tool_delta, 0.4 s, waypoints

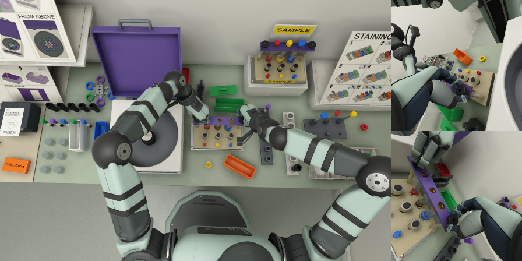R 173 894 267, -1 100 -1, -29 1 96, 20, tips 13 23 104, 20 56 105, 5 56 105, -9 34 50. L 6 893 270, -2 100 -1, -84 -1 54, 21, tips 11 -20 105, 20 -53 105, 6 -54 105, -8 -34 52. Base. Camera 1036, 0 97 25, 100 0 0

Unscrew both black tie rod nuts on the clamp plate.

R501501499499499396485t501512497i499495499m500494498r500501497 L500499500500500397485t503484496i499505498m499505498r500500497
